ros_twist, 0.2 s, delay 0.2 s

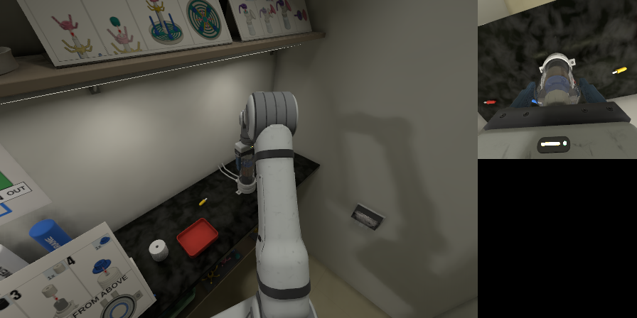R 631 -196 156, 0 0 -100, -22 98 0, 88. Base. Camera 3 116 726, 73 -31 -61, -39 -92 0

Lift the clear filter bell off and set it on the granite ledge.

twist: {linear: {x: 0.002, y: -0.002, z: 0.002}, angular: {x: 0.00, y: 0.01, z: -2.09}}
gripper: {position: 0.088}
cmd_vel: {linear: {x: 0.000, y: 0.000}, angular: {z: 0.00}}
